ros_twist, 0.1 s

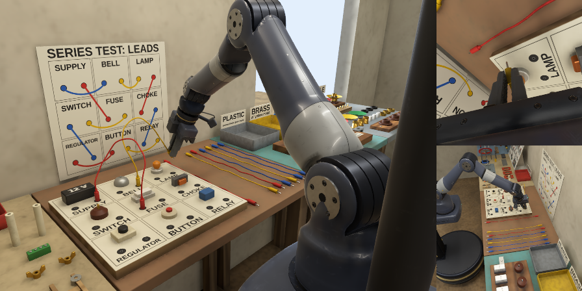R 688 -120 86, 38 17 -91, -90 28 -33, 10. Base. Camera -123 463 467, 67 -65 -34, -70 -72 0

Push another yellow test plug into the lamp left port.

twist: {linear: {x: -0.087, y: 0.160, z: -0.028}, angular: {x: 1.27, y: 0.03, z: -0.93}}
gripper: {position: 0.000}
cmd_vel: {linear: {x: 0.000, y: 0.000}, angular: {z: 0.00}}
